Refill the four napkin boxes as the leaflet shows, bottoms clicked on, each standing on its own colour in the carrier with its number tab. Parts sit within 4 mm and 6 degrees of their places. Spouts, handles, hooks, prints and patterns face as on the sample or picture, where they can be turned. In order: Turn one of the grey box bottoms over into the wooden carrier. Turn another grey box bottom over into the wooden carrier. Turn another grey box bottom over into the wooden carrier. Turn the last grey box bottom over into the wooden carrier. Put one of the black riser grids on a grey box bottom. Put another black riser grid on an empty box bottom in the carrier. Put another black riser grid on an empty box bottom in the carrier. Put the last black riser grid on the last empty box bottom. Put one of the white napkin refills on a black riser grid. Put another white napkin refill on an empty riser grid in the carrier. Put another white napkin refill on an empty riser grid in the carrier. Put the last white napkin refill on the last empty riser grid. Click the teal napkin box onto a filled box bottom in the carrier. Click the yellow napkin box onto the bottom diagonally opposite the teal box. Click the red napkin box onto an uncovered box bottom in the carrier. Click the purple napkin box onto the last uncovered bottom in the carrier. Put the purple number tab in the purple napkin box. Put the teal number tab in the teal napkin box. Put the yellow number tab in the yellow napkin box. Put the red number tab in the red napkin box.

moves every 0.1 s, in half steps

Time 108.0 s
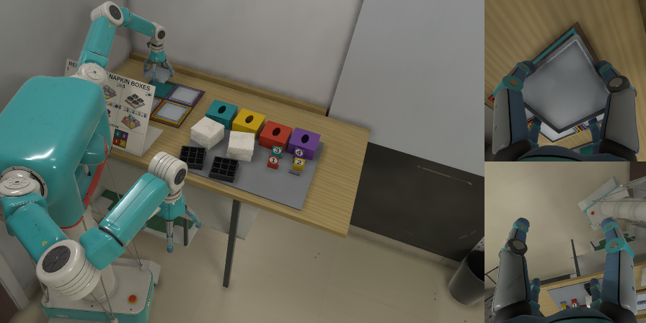C544 R474721414500600500491500600126t500427624i573500623m500573623r428500623e432685358 L425774679500600500517500598119t500565624i565500623m500433623r435500623e388684629

L500500500i488504502r511504502
L499510502501500498500i488504502r511504502
L497526503i488504502r511504502
L499544504501500498500i488504502r511504502
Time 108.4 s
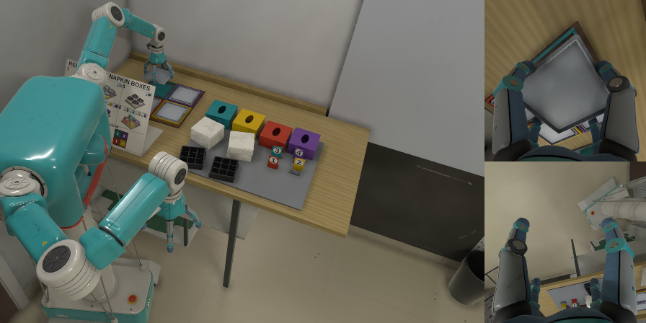C544 R474721414500600500491500600126t500427624i573500623m500573623r428500623e432685358 L425777679500600500518500598119t500566624i565500623m500433623r435500623e389685629

L499556502i488504502r511504502
L500560500i488504502r511504502
L498554499i488504502r511504502
L498536499i488504502r511504502
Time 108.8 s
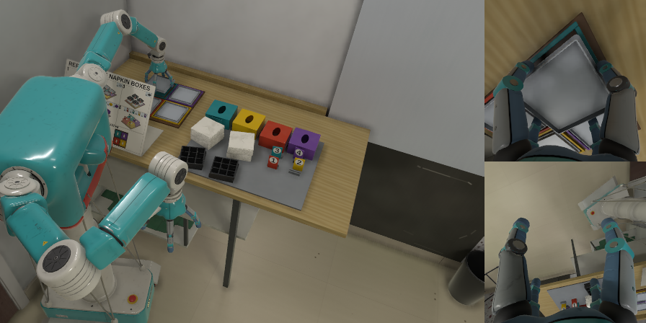C544 R474721414500600500491500600126t500427624i573500623m500573623r428500623e432685358 L426790679501600500518500598119t500566624i565500623m500433623r435500623e396692630

L497518501i488504502r511504502
L498506499i488504502r511504502
L498500499i488504502r511504502
Li488504502r511504502
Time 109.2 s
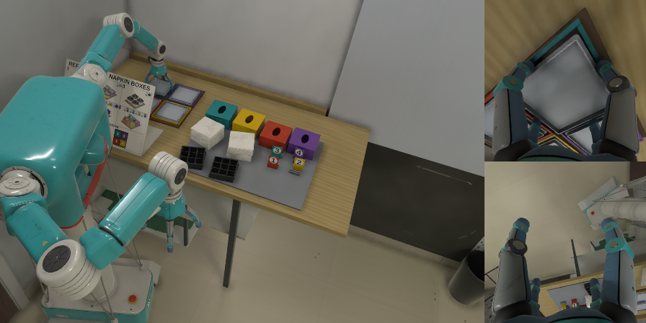C544 R474721414500600500491500600126t500427624i573500623m500573623r428500623e432685358 L425793679501600500517499598119t500566624i565500623m500433623r435500623e397694630

Lt500494501i488504502r511504502
Lt500496501i492503502m500506502r507503502
Lt500499500i498501500m500501500r502501500
Lt500501500i501500500m500499500r499500500
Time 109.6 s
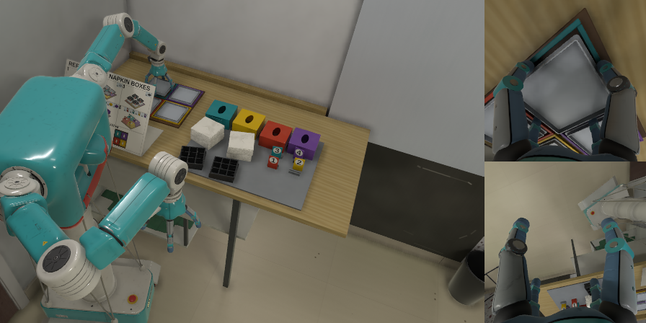C544 R474721414500600500491500600126t500427624i573500623m500573623r428500623e432685358 L425793679501600501517499598120t500566624i566500623m500432623r434500623e397694631

Lt500502500i503500500m500498500r498500500
Lt500503500i503500500m500497500r497500500
Lt500505500i505500500m500497500r495500500
hold
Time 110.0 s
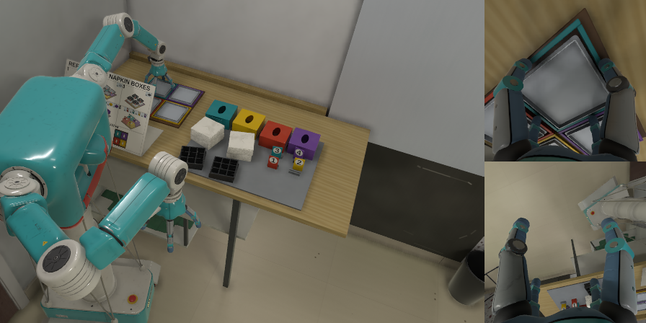C544 R474721414500600500491500600126t500427624i573500623m500573623r428500623e432685358 L425793679501600501517499598126t500570624i570500623m500429623r430500623e397694630

Lm500499500r497500500
L500496500m500499500
L500488500
L498478499
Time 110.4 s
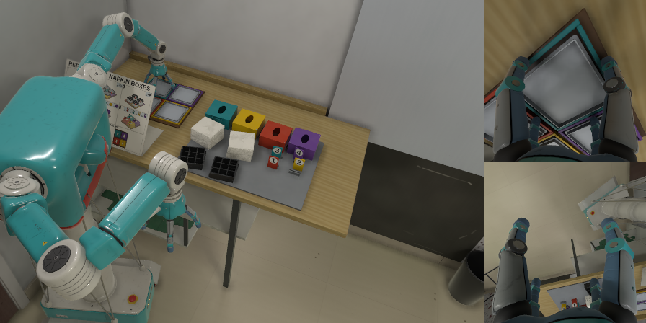C544 R474721414500600500491500600126t500427624i573500623m500573623r428500623e432685358 L425792679501600501517499598126t500573624i572500623m500427623r427500623e397693630

L497460501
L500446500
L500436500
L498438499
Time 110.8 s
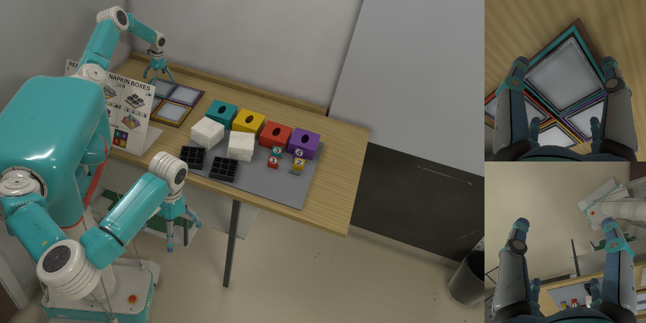C544 R474721414500600500491500600126t500427624i573500623m500573623r428500623e432685358 L425782679501600501517499598126t500572624i572500623m500427623r427500623e392687630

L497452501
L500468500
L499484502
hold
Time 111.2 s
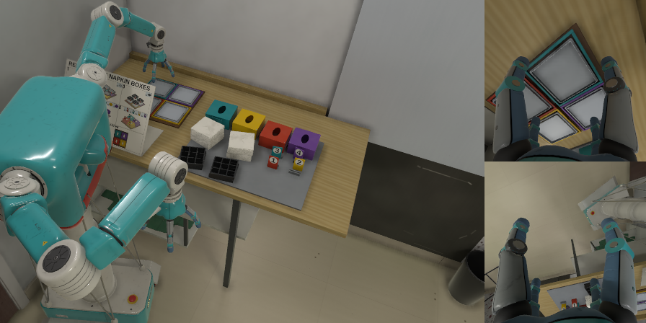C544 R474721414500600500491500600126t500427624i573500623m500573623r428500623e432685358 L425774680501600500517499598126t500572624i572500623m500427623r427500623e388684629

hold
hold
hold
L508498484501506498500t500494499i494500500m500507500r506500500
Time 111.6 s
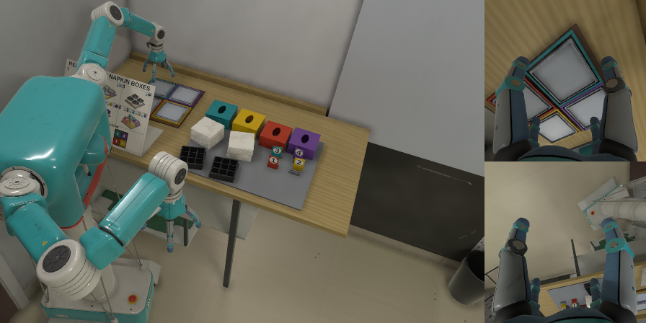C544 R474721414500600500491500600126t500427624i573500623m500573623r428500623e432685358 L425774680501600500517499598126t500572624i572500623m500427623r427500623e388684629

L521498467501512498500t500488499i488500500m500513500r512500500
R498498499 L536496447500520500500i488500500m500512500r512500500
L552496428498526499500t500491500i489500500m500511500r511500500
L560498416498530499500t500493500i489500500m500512500r511500500
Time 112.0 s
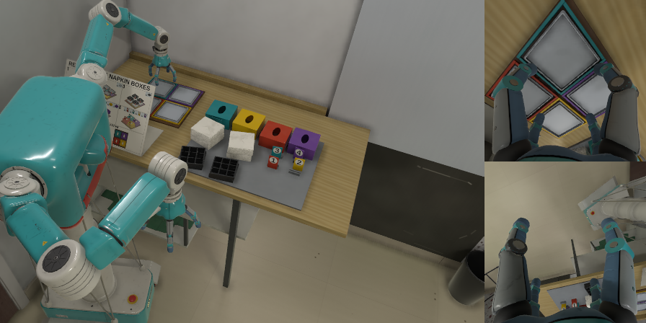C544 R474721414500600500491500600126t500427624i573500623m500573623r428500623e432685358 L433774668502600500531499595106t500560623i559500623m500441623r441500623e386682628

L560498412500532500500i489500500m500512500r511500500
L561496410500532500500t500495500i489500500m500512500r511500500
L563496409500532500500t500494500i489500500m500512500r511500500
L563498411500532500500t500492500i488500500m500512500r511500500
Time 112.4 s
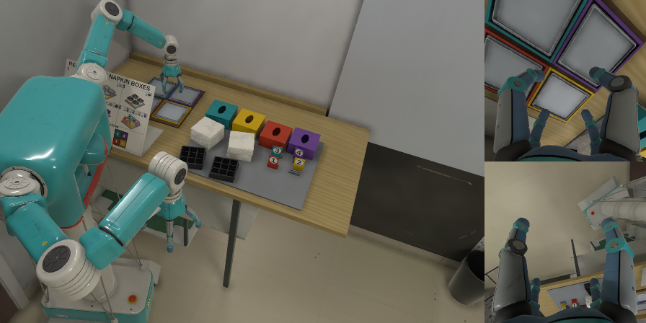C544 R474721414500600500491500600126t500427624i573500623m500573623r428500623e432685358 L447774649501600500554499584085t500553623i546500623m500455623r454500623e389682628

L563498411500532500500t500491500i488500500m500512500r512500500
L563496411500532500500t500491500i488500500m500511500r512500500
L563496411500532500500t500491500i495500500m500505500r505500500
L561498410500532500500t500488500i494500500m500505500r506500500
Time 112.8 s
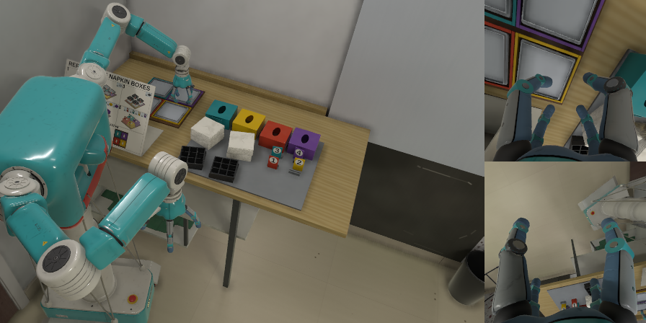C544 R474721414500600500491500600126t500427624i573500623m500573623r428500623e432685358 L461774629501600500573499569061t500542623i534500623m500467623r466500624e397686629

L559498409500532500500t500488500
L551496406498534499500t500498499i492500498m500508498r508500498e559518491
L540496404498532499500t500498500i499500500m500501500r502500500e556512488
L523496397500532500500t500497499i496500499m500503499r504500499
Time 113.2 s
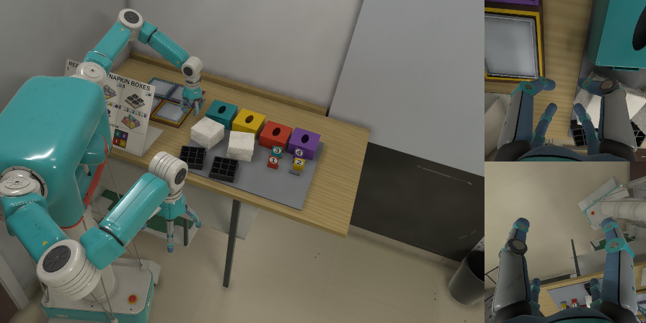C544 R474721414500600500491500600126t500427624i573500623m500573623r428500623e432685358 L473774608501600499588499548048t500534623i528500623m500472623r471500623e410690627

L511498395500532500500t500492499i493500498m500507498r507500498
L505498393500532500500t500500501i501500500m500499500r499500500
L503498392500532500500t500500501i504500501m500496501
L504496390500532500500
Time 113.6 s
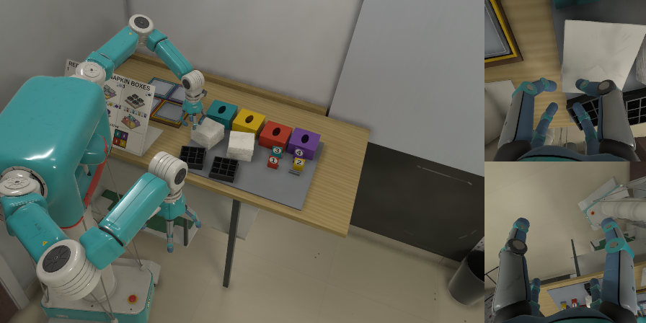C544 R474721414500600500491500600126t500427624i573500623m500573623r428500623e432685358 L475774584501600500597499525044t500530623i527500622m500473622r473500622e421693623

L506496391500532500500e568512464
L504498396500532500500
L503496405500528500500
L502496428500522500500
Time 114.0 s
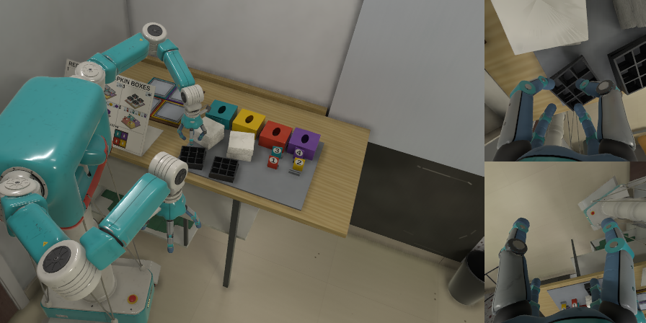C544 R474721414500600500491500600126t500427624i573500623m500573623r428500623e432685358 L476774561500600500600500502047t500530623i530500623m500470623r471500623e435696615

L501496453498514499500
L500498478498506499500
L498498493
hold
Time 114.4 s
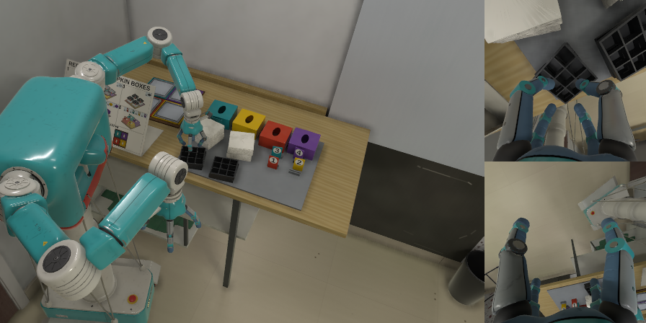C544 R474721414500600500491500600126t500427624i573500623m500573623r428500623e432685358 L477774554501600500600499495047t500530623i530500623m500470623r471500623e439698612

hold
hold
hold
L497498503
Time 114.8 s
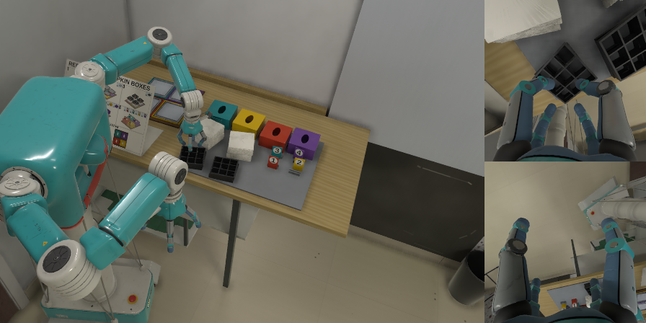C544 R474721414500600500491500600126t500427624i573500623m500573623r428500623e432685358 L477774554501600500600499495047t500530623i530500623m500470623r471500623e439698612

hold
hold
hold
L499508502
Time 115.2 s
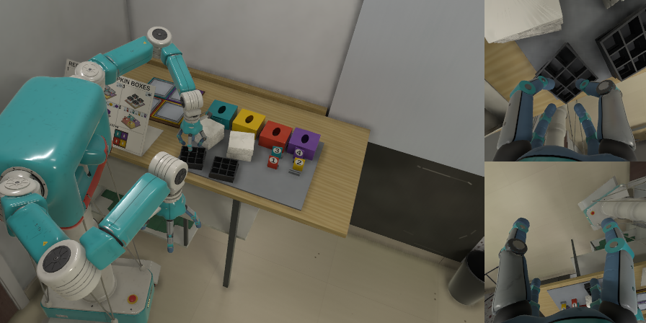C544 R474721414500600500491500600126t500427624i573500623m500573623r428500623e432685358 L477774554501600500600499495047t500530623i530500623m500470623r471500623e439698612

L501522503
L504540501500498500500
L502554501
L499554502
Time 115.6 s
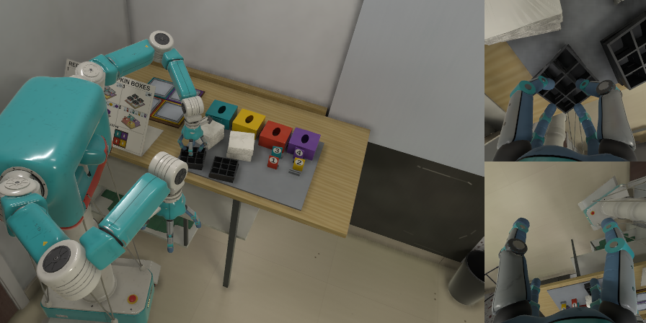C544 R474721414500600500491500600126t500427624i573500623m500573623r428500623e432685358 L477783555500600500600500496047t500530623i530500623m500470623r471500623e441702611

L499544502
L498528499500500500500e507512494
L498514499e507504492
L498504499
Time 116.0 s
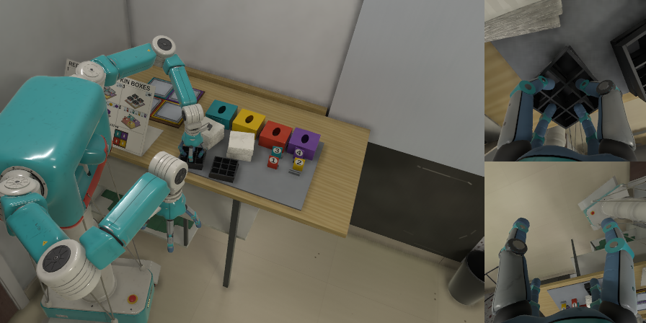C544 R474721414500600500491500600126t500427624i573500623m500573623r428500623e432685358 L478790555500600500600500496047t500530623i530500623m500470623r471500623e442706610

hold
hold
hold
hold
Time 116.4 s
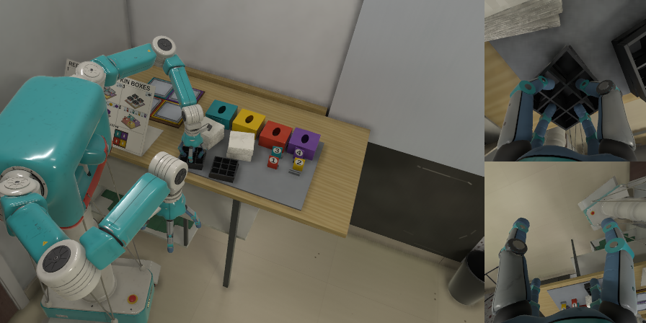C544 R474721414500600500491500600126t500427624i573500623m500573623r428500623e432685358 L477791555500600500600500496047t500530623i530500623m500470623r471500623e442706610

hold
L500496500
hold
hold
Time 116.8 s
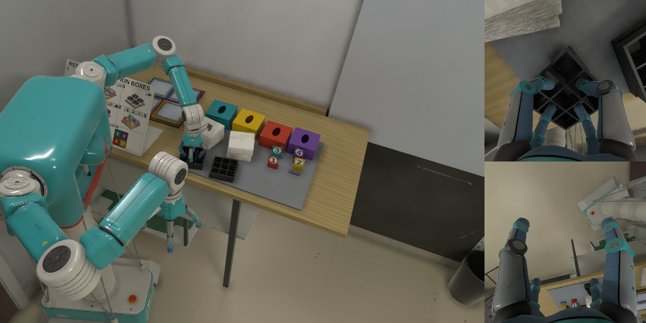C544 R474721414500600500491500600126t500427624i573500623m500573623r428500623e432685358 L478790555500600500600500496047t500530623i530500623m500470623r471500623e442706610

hold
Lt500495500i495500500m500505500r504500500
hold
Lt500494500i495500500m500505500r504500500
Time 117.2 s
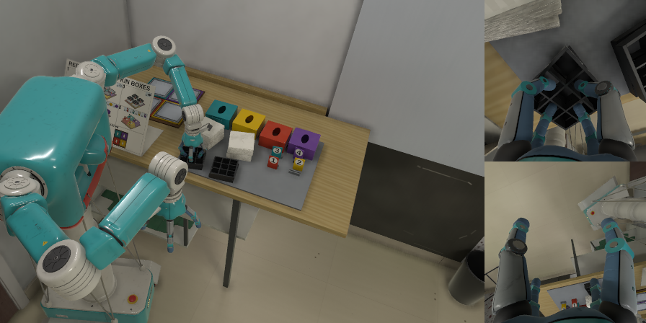C544 R474721414500600500491500600126t500427624i573500623m500573623r428500623e432685358 L478790555500600500600500496040t500526623i527500623m500473623r473500623e442706610

Lt500494500i495500500m500505500r504500500
Lt500495500i495500500m500505500r504500500
Lt500494500i495500500m500505500r504500500
L498498499t500500499i495500500m500500499r499500500
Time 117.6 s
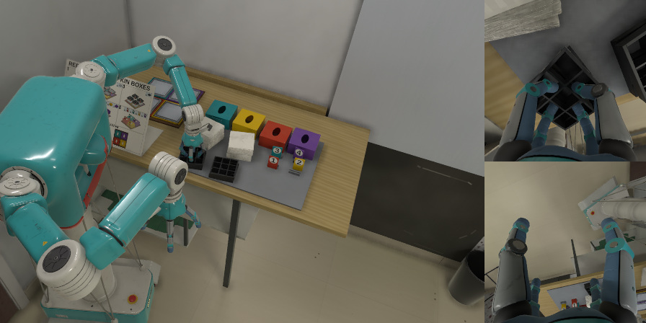C544 R474721414500600500491500600126t500427624i573500623m500573623r428500623e432685358 L478790555500600500600500496033t500522624i523500624m500476624r476500623e442706610

Lt500496498i495500498m500506498r505500498
L498498499t500493497i491500496m500511496r509500497
Li494500497m500509497r508500497
L498492499t500495498i495500498m500507498r506500498
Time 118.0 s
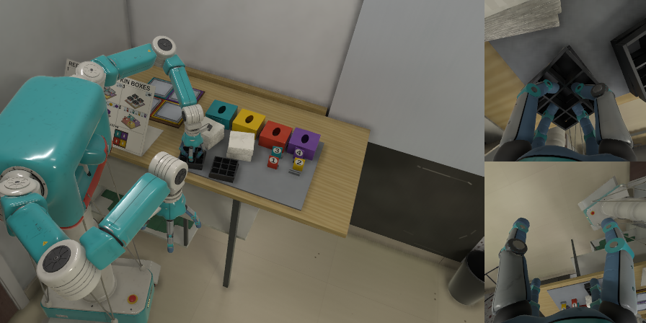C544 R474721414500600500491500600126t500427624i573500623m500573623r428500623e432685358 L478790555500600500600500496031t500521623i522500623m500477623r476500623e442706610

L498480499
L499460502t500495498
L498438506
L496432522500502500500i494500497m500508497r506500498
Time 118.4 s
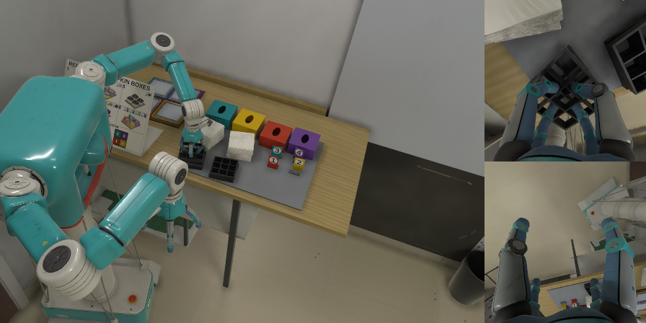C544 R474721414500600500491500600126t500427624i573500623m500573623r428500623e432685358 L477783555500600500600500496032t500521623i522500623m500476623r476500623e441702611

L493442546500504500500
L489460573500504500500t500494498
L483480592500506500500r507500498
L477494603501508503500
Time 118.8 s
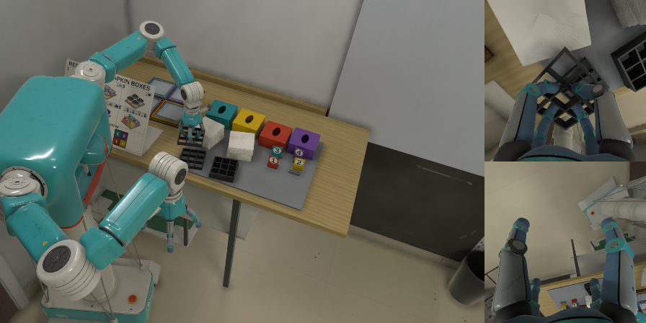C544 R474721414500600500491500600126t500427624i573500623m500573623r428500623e432685358 L475774570500600500600500492032t500521623i522500623m500477623r476500623e429695620

L471498607502508501500i493500498
L469498606500506500500
L468498605500506500500m499509497r508500497
L469498606500508500500m499509497
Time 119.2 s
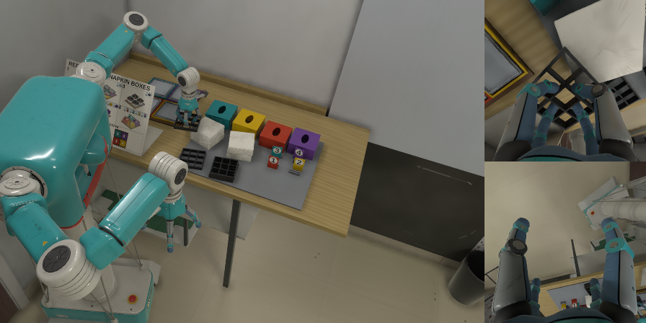C544 R474721414500600500491500600126t500427624i573500623m500573623r428500623e432685358 L469774594500600500599500487032t500521623i522500623m500477623r477500623e412691627

L471498607500508500500i493500497m499509497
L467496601500508500500t500493497
L457496593500508500500i492500497
L439498579502508501500
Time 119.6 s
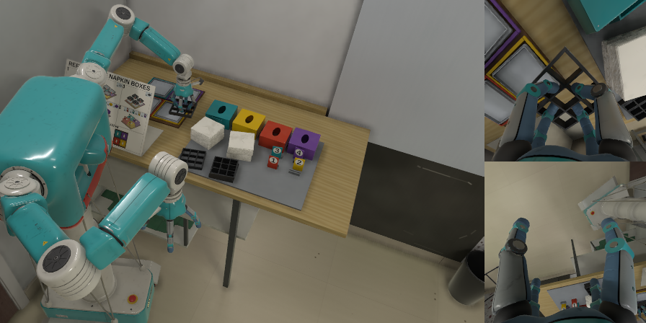C544 R474721414500600500491500600126t500427624i573500623m500573623r428500623e432685358 L461774616500600500598500481031t500521623i522500623m500477623r477500623e399686629

L421498566502508501500
L408496554500508500500
L401496550500508500500e421470489
L399498549500506500500
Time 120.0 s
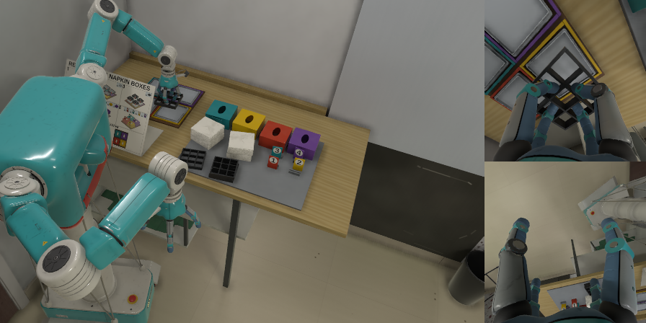C544 R474721414500600500491500600126t500427624i573500623m500573623r428500623e432685358 L442774630500600501597501475031t500521623i522500623m500477623r477500623e382679627

L402498548498506499500
L402496548499508502500
L408496544499508502500
L423498537500506500500e453488482
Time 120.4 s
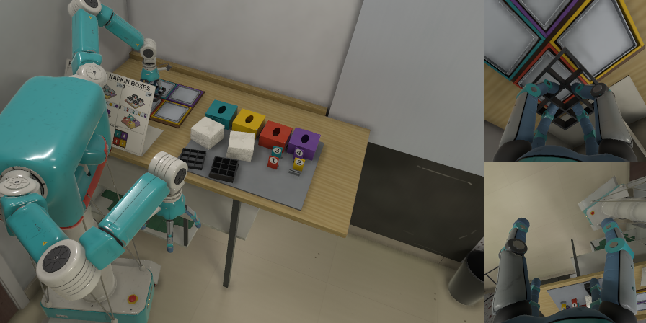C544 R474721414500600500491500600126t500427624i573500623m500573623r428500623e432685358 L421774640499600500595501470031t500521623i522500623m500477623r477500623e369673622

L444498528500504500500m499510497
L468498516m499510497
Lm499510496
Lm499509496
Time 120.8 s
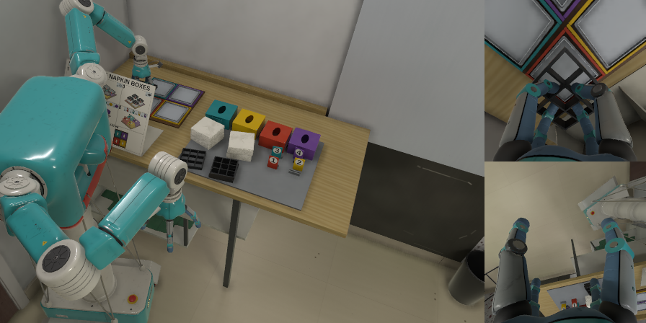C544 R474721414500600500491500600126t500427624i573500623m500573623r428500623e432685358 L413774644500600500595500468031t500521623i522500623m500477623r477500623e364672620

Lm499509496
Lt500494498m499509497
Lm499509497
Lm499509497
